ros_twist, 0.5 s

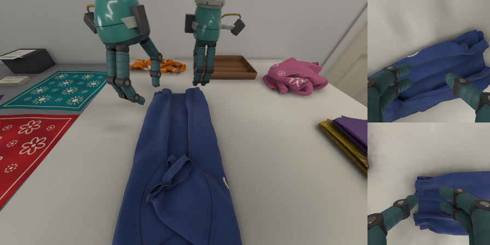R 542 -41 878, 2 7 -100, -99 -10 -3, 31, tips 0 -25 146, 12 23 147, -12 24 147. L 443 81 898, 0 -10 -100, 89 -46 4, 49, tips 0 33 145, 12 -33 146, -12 -33 147. Base. Head 0 45. Camera 190 0 1046, 71 0 -71, 0 -100 0

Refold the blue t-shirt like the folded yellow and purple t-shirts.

right_twist: {linear: {x: -0.005, y: 0.013, z: -0.027}, angular: {x: 0.02, y: 0.08, z: -0.10}}
right_gripper: {position: 0.031}
right_thumb: {thumb_x: 0.000, thumb_y: 0.000, thumb_z: 0.000}
right_index: {index_x: 0.000, index_y: 0.000, index_z: 0.000}
right_middle: {middle_x: 0.000, middle_y: 0.000, middle_z: 0.000}
left_twist: {linear: {x: 0.110, y: 0.004, z: -0.041}, angular: {x: 0.03, y: 0.06, z: 0.52}}
left_gripper: {position: 0.038}
left_thumb: {thumb_x: 0.000, thumb_y: -0.008, thumb_z: -0.001}
left_index: {index_x: 0.000, index_y: 0.008, index_z: -0.001}
left_middle: {middle_x: 0.000, middle_y: 0.008, middle_z: -0.001}
cmd_vel: {linear: {x: 0.000, y: 0.000}, angular: {z: 0.000}}
head: {pan: 0.00, tilt: 0.00}
